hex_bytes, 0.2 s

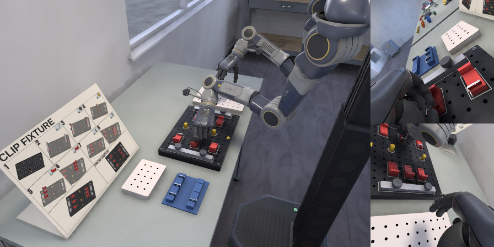R 209 611 1167, 0 100 0, -85 0 -52, 80, tips 15 -1 124, 24 94 125, 6 94 125, -10 40 66, -21 39 59. L 57 698 835, -8 96 -25, 27 26 93, 1, tips 18 -34 105, 19 -56 107, 7 -44 69, -10 -41 61, -22 -40 55. Base. Camera 709, 1 59 81, 100 -1 0

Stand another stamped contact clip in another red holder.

8008008008008008002BB800800800800800800800800800800800800800800800800800800800800800F4F8008047E6800800800800800800800800800800800800800800800
